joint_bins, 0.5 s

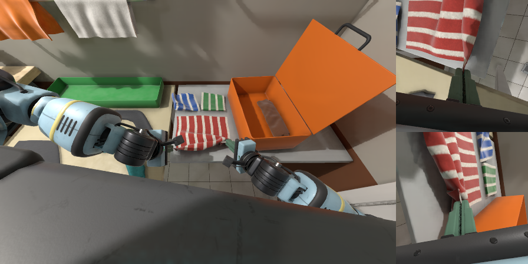R joints 51 40 -63 131 0 -61 -30, 446 -73 837, 73 42 -54, 55 12 83, 2. L joints 114 46 -118 141 37 -73 26, 383 155 841, 44 -12 -89, -89 -16 -42, 2. Torso joints 415. Base. Head 9 57. Camera 178 11 1308, 53 9 -84, 16 -99 0

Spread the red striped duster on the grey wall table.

103 144 130 127 93 177 139 0 116 121 125 135 114 113 141 13 128 128 128 128 128 128
